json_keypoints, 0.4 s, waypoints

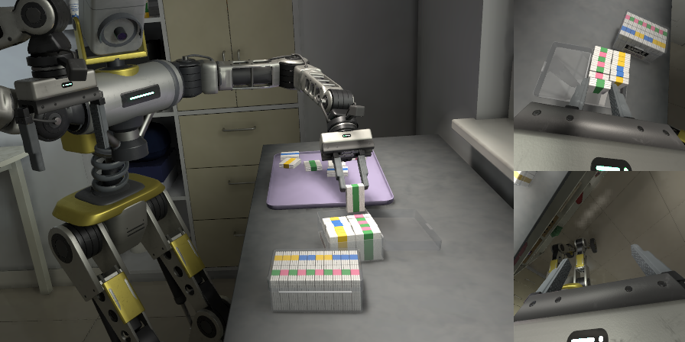R 316 -342 308, 0 0 -100, 0 -100 0, 110. L 573 139 116, 43 -56 -71, -79 -61 0, 37. Base. Camera 1012 -796 518, -56 76 -33, 82 57 -8
{"right": {"points": [316.3, -341.9, 428.1, 316.3, -277.1, 308.0, 316.2, -407.1, 308.2]}, "left": {"points": [521.1, 206.5, 201.2, 549.9, 122.0, 116.1, 595.5, 156.8, 116.3]}, "base": [0.0, 0.0, 0.000]}

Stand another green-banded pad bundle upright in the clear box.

{"right": {"points": [316.3, -341.3, 428.4, 316.3, -276.5, 308.3, 316.2, -406.5, 308.5]}, "left": {"points": [531.7, 191.5, 171.6, 561.1, 107.3, 86.5, 605.9, 141.5, 86.8]}, "base": [-0.5, -0.1, 0.000]}
